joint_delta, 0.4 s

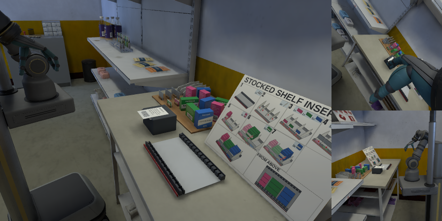R joints -4 -32 -93 89 6 89 -90, 12 -338 291, 0 0 -100, 100 0 0, 81, tips 13 -10 103, 18 89 104, 3 90 105. Torso joints 531. Base. Camera -123 -1126 495, 59 68 -44, 77 -64 3

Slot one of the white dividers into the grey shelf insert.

R497500498499499500501500 B520430462
